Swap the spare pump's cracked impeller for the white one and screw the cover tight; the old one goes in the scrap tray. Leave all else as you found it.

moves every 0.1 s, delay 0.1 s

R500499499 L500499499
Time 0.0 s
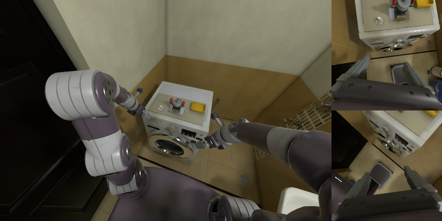C549 R553639311478593529587505549094e558540241 L469640360525591533579502438094e465541288

B503502500
B509507499
R500500501 L500500501 B518515498
B528523497
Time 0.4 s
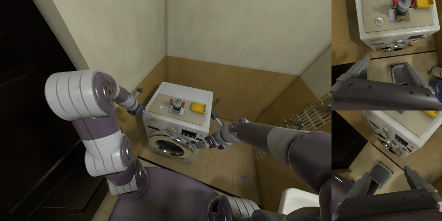C549 R553638311478593529587505549094e557540242 L469639360524591534579502438094e464541289

R498501505 B536529497
B542534496
B547538496
B550540495
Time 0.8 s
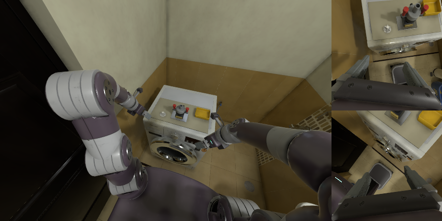C549 R553639311478593529587505549094e559540239 L469640360524591533579502438094e466541285

B551541495
B551541495
B549539496
B545536496
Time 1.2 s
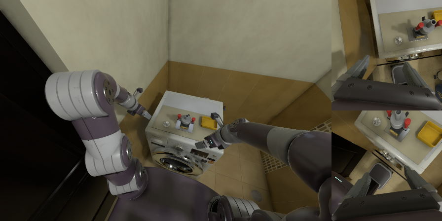C549 R553639311478593529587505549094e559540238 L469640360525591533579501438094e466541285

B539532496
B532526497
B524519498
B517512499
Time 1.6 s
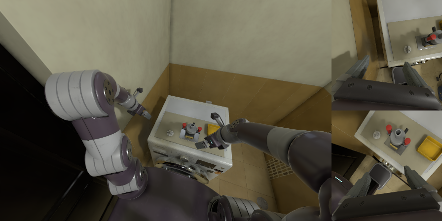C549 R554638311478593529587505549094e560540240 L470640360525591533579501438094e467542287

hold
hold
hold
hold
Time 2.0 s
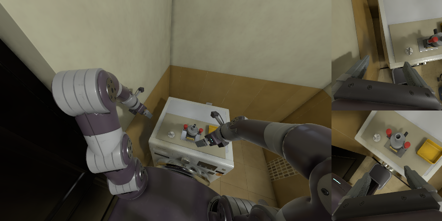C548 R555639315478593529587506549094e560541249 L471640363525591533578501438094e466543295

hold
hold
hold
hold
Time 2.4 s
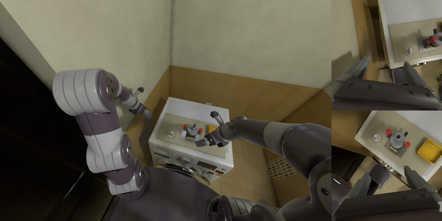C548 R555639315478593529587505549094e560541251 L471640364525591534579501438094e466543297

hold
hold
hold
R501498501e497495485 L501497501e501493487
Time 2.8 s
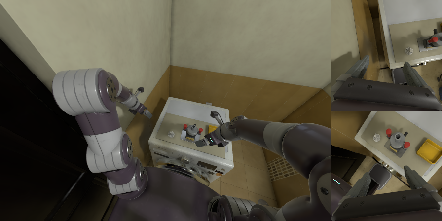C548 R555639315478593529587505549094e560541250 L471640364525591533579502438094e466543296

R501492502e497489485 L502491502e501487488
R502485502e497482485 L502485502e500480488
R502480501e497479483 L501479501e501476486
R501475501e497478480 L501474501e501474483
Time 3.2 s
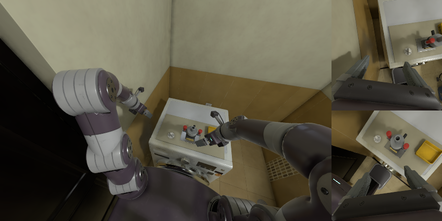C548 R555638315478593529587505549094e560542250 L471640364525591533579501438094e466544296

R501476501e497478482 L501476501e501475485
R501479501e497478483 L501478502e501476486
R501482502e497479485 L501481502e500477487
R501482502e497479484 L502481502e501476487
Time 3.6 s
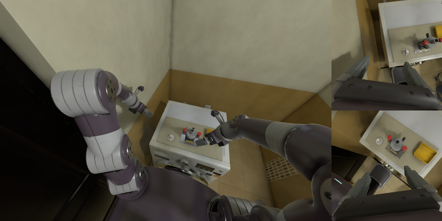C548 R555637315478593529587505549094e560542249 L471638364525591534579502438094e466543296

R502481502e497478484 L502481501e501476487
R502481501e497478484 L501480501e500476487
R501480501e497478483 L501479501e500476486
R501481501e497478483 L501480502e500476487
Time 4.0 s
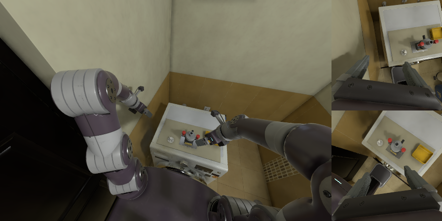C548 R555637316478593529587505549094e560542250 L471638364525591533579502438094e466543296

R501481501e497478483 L501480502e500476487
R502481502e497478484 L501481502e500476487
R502481502e497478484 L501481502e500476487
R501484502e498479486 L501484501e500476489
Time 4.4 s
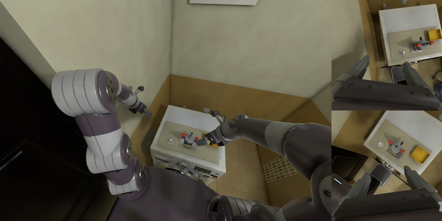C548 R555637316478593529587505549094e560542250 L471639364525591533579502438094e467544296

R501490502e498483487 L501489501e500480490
hold
hold
hold
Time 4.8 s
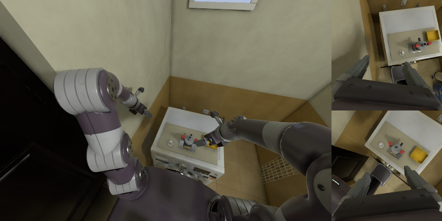C548 R555639316478593529587505549094e561541252 L471641364525591533579501438094e466543298

R502500501
hold
L503502502500503501497
L510507501502514506500
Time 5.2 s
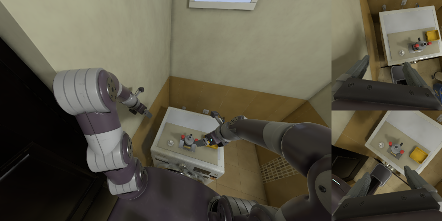C548 R555639316478593529587505549094e560541251 L471640364525591533578502438094e466543297

R501501502 L517513500504526511496
L524518500506536515500
L528521499507543517496
L529522499507547517500
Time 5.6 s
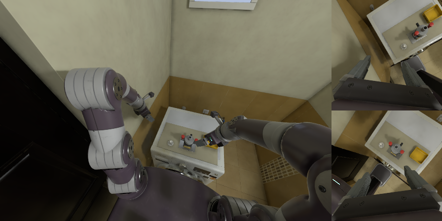C548 R555639316478593529587505549094e561541251 L479646364522593530544518412083e468544301

L529522499506548517495
L529523499506548516500
L529522499505548515496
L529522498504548515500
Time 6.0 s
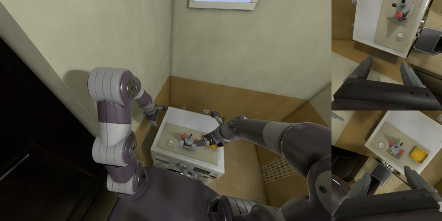C548 R555639316478593529587505549094e560541251 L490656362518595524471528409074e474548308

L529522499504548514496
L530522499504549513500
L530522500503549512496
L530522499502549511500
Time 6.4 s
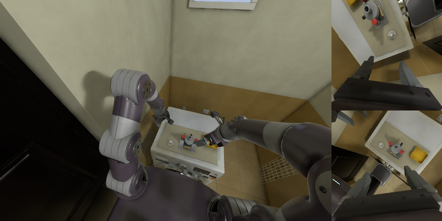C548 R555639316478593529587505549094e560541251 L502666361513597518413520455066e482553315

L530523499502549510495
L530523499501549509500
L529523499501549509496
L529523499500550508500
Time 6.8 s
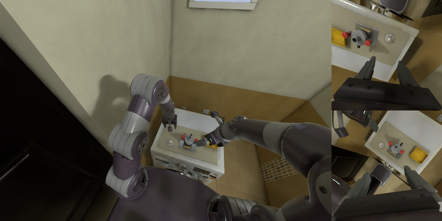C548 R555639316478593529587505549094e560541251 L514675360509599512403505526057e492560321

L530522499500550508496
L530523499499551507500
L529523499498551506496
L529523499498550505500
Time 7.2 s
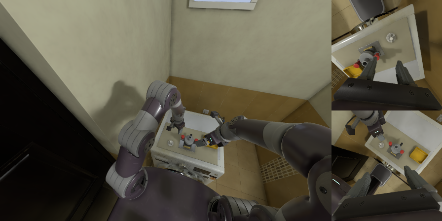C548 R555639316478593529587505549094e560541251 L526685359504600506447497585049e502569326

L528522499498548504497
L524519499498542503500
L519515500498533502500
L511509501499518500500
